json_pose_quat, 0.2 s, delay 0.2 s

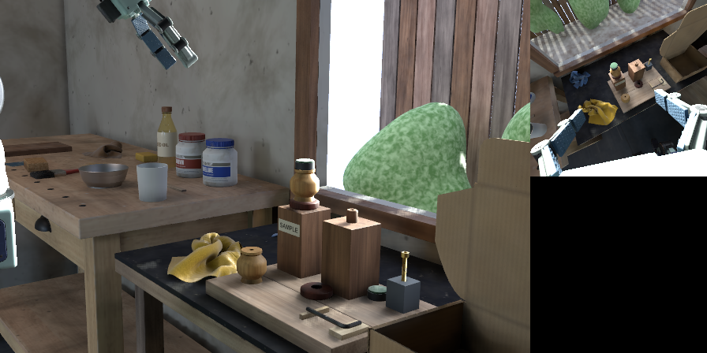R 398 144 1237, 62 -5 -79, -3 -100 5, 138. Base. Camera 79 -978 1260, 39 90 -19, 92 -39 1
{"arm": {"position": [0.398, 0.144, 1.237], "rotation": [0.026, 0.945, -0.005, 0.326], "gripper": 0.138}, "base": [0.000, 0.000, 0.000]}

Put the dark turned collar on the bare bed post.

{"base": [0.044, 0.000, 0.000]}
